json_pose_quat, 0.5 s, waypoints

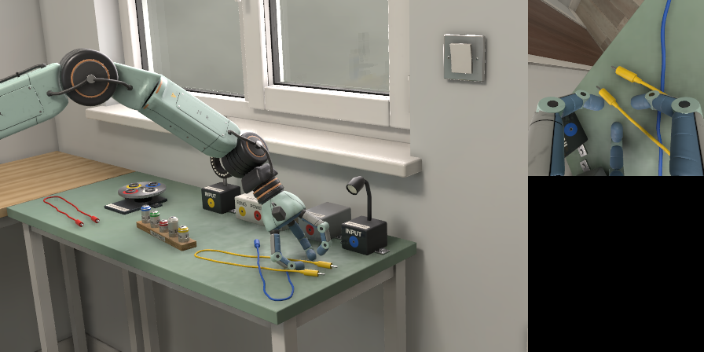R 641 -333 13, 22 -53 -82, -31 76 -58, 42, tips 0 -26 133, 25 16 134, -26 16 134. Base. Camera -295 -1435 601, 58 77 -27, 79 -61 -6
{"arm": {"position": [0.641, -0.333, 0.013], "rotation": [0.060, -0.183, 0.936, -0.296], "gripper": 0.042, "thumb": [0.000, -0.026, 0.133], "index": [0.025, 0.016, 0.134], "middle": [-0.026, 0.016, 0.134]}, "base": [0.000, 0.000, 0.000]}

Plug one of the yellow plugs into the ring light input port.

{"arm": {"position": [0.636, -0.321, 0.028], "rotation": [0.061, -0.183, 0.933, -0.303], "gripper": 0.037, "index": [0.023, 0.014, 0.133], "middle": [-0.023, 0.014, 0.133]}}
